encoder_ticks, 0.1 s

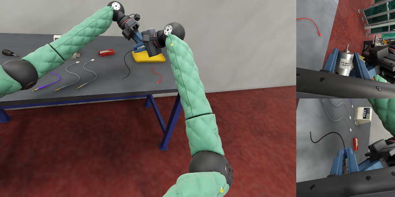R joints 66 24 -44 81 -88 74 -121, 953 -17 211, 15 80 -58, 20 55 81, 9. L joints 70 9 -34 56 92 -91 0, 1012 -30 214, -10 -83 -54, -55 -41 73, 35. Torso joints 602. Camera 284 -295 543, 73 19 -66, 36 -92 13
2799,2324,1551,2968,1042,2892,673,9,2849,2154,1662,2683,3099,1018,2047,35,602

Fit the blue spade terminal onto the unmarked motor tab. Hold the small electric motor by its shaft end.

2794,2327,1551,2979,1033,2877,696,0,2848,2156,1661,2684,3103,1009,2044,25,602
